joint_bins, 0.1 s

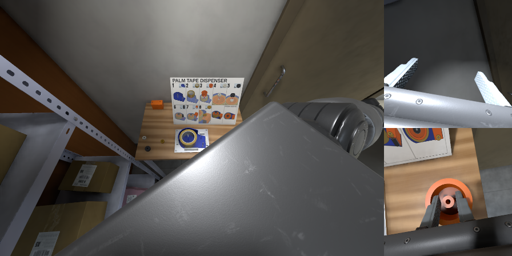R joints -42 67 -33 129 34 -58 -107, 224 -469 57, 43 -26 -87, -52 -85 0, 29. L joints 148 -10 -73 51 -39 8 93, 426 -268 1018, 45 -89 -2, -72 -35 -60, 110. Torso joints 920. Base. Head -36 60. Camera 104 -40 749, 41 -29 -87, -59 -81 0

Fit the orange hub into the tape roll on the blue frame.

128 128 128 128 127 128 129 0 128 128 128 128 128 128 128 255 128 128 128 128 128 128
